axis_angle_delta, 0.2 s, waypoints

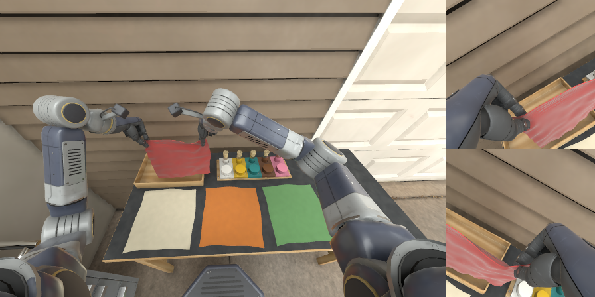R 517 64 298, -1 25 -97, 100 5 0, 0, tips 9 42 125, 17 49 125, 6 45 63, -10 43 56, -22 42 51. L 519 263 296, -2 -24 -97, -100 9 0, 0, tips 14 -40 125, 17 -51 125, 6 -45 63, -10 -43 56, -22 -42 51. Base. Camera 115 0 672, 70 -3 -72, -4 -100 0

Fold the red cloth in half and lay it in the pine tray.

right position: 0.0 -0.1 0.0; thumb: 0.7 1.4 -0.5; index: 0.2 -1.2 -0.5; middle: 0.0 0.0 0.0; ring: 0.0 0.0 0.0; little: 0.1 -0.1 0.0
left position: 0.0 -0.1 0.0; rotation: 0.99 0.06 -0.13 0.1; thumb: 0.3 -1.5 -0.5; index: 0.3 1.2 -0.4; middle: 0.0 0.0 0.0; ring: -0.1 0.0 0.0; little: 0.1 0.0 0.1
base: 0.4 3.3 0.0
